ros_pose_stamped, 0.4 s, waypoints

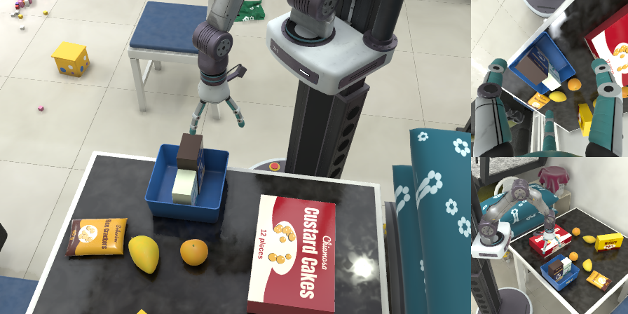R 404 49 289, 0 0 -100, 42 91 0, 119, tips 0 -69 123, 59 34 123, -59 34 123. Camera 871 719 1141, -39 -49 -78, -79 61 2
pose: {position: {x: 0.4044, y: 0.0495, z: 0.2889}, orientation: {x: -0.215, y: -0.977, z: 0.001, w: 0.001}}
gripper: {position: 0.1193}
thumb: {thumb_x: 0.0000, thumb_y: -0.0686, thumb_z: 0.1232}
index: {index_x: 0.0593, index_y: 0.0342, index_z: 0.1232}
middle: {middle_x: -0.0592, middle_y: 0.0342, middle_z: 0.1233}

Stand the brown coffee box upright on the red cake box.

pose: {position: {x: 0.4405, y: -0.0117, z: 0.1996}, orientation: {x: -0.382, y: -0.924, z: 0.001, w: -0.002}}
thumb: {thumb_x: 0.0000, thumb_y: -0.0676, thumb_z: 0.1232}
index: {index_x: 0.0583, index_y: 0.0342, index_z: 0.1232}
middle: {middle_x: -0.0582, middle_y: 0.0342, middle_z: 0.1233}
